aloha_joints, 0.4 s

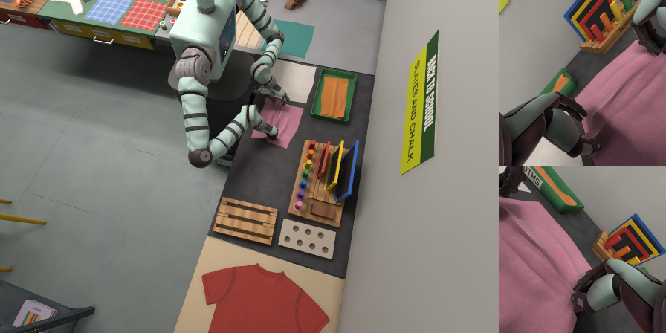R joints 25 66 -58 135 34 -87 106, 351 -230 12, 1 -1 -100, 100 -2 1, 0, tips 14 32 103, 18 42 103, 3 38 105. L joints 42 12 -70 115 51 -135 131, 337 -41 37, 1 0 -100, -100 2 -1, 42, tips 12 -12 104, 18 -66 105, 4 -66 105. Torso joints 264. Base. Camera 467 -766 1049, -16 32 -93, 96 29 -6
[0.734, 0.218, -1.215, 2.011, 0.892, -2.365, 2.291, 0.52, 0.012, -0.012, 0.104, 0.018, -0.066, 0.105, 0.004, -0.066, 0.105, 0.431, 1.150, -1.020, 2.358, 0.592, -1.518, 1.857, 0.00, 0.014, 0.032, 0.103, 0.018, 0.042, 0.103, 0.003, 0.038, 0.105, 0.264, 0.000, 0.000, 0.000]

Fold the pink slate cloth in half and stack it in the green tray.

[0.738, 0.227, -1.233, 1.996, 0.869, -2.325, 2.285, 0.52, 0.012, -0.012, 0.104, 0.017, -0.067, 0.105, 0.004, -0.067, 0.105, 0.430, 1.149, -1.021, 2.356, 0.590, -1.516, 1.857, 0.00, 0.018, 0.065, 0.084, 0.016, 0.023, 0.092, 0.005, 0.025, 0.096, 0.264, 0.000, 0.000, 0.000]
